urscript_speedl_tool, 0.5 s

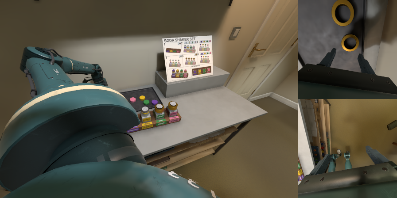R 522 234 26, 0 100 0, 59 0 -81, 110. L -337 461 592, 1 100 1, 2 -1 100, 68. Base. Head 54 40. Camera 512, 0 64 77, 100 0 0

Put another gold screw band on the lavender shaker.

speedl(in_tool([0.000, 0.000, 0.000, 0.00, 0.00, 0.00]), a=5) # right
rq_move(0) # right
speedl(in_tool([0.000, 0.000, 0.000, 0.00, 0.00, 0.00]), a=5) # left
rq_move(97) # left
set_base([-0.190, 0.066, 0.000])
set_head([0.00, 0.00])
